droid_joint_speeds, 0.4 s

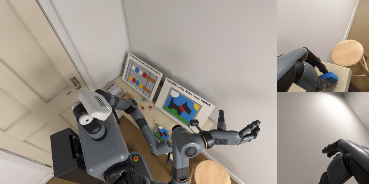R joints 33 24 -10 137 -14 -83 105, 559 -206 674, 89 44 -13, 46 -86 23, 96, tips 17 -13 122, 29 106 123, 6 107 125, -18 107 121. L joints 35 15 -85 86 -1 -63 81, 437 -125 37, -1 -1 -100, -95 32 1, 1, tips 16 -33 124, 24 -58 126, 6 -44 75, -13 -40 66. Torso joints 760. Base. Camera 157 -317 1249, 17 56 -81, 91 -40 -9

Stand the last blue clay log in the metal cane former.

[0.00, 0.00, 0.00, 0.00, 0.00, 0.00, 0.00, 0.00, 0.000, 0.000, 0.000, 0.000, 0.000, 0.000, 0.000, 0.000, 0.000, 0.000, 0.000, 0.000, 0.00, 0.01, 0.01, 0.02, 0.01, -0.02, -0.01, 1.00, 0.004, -0.023, -0.009, -0.001, 0.020, -0.011, 0.000, 0.000, -0.006, 0.001, 0.000, -0.006, 0.000, 0.000, 0.000, 0.000]
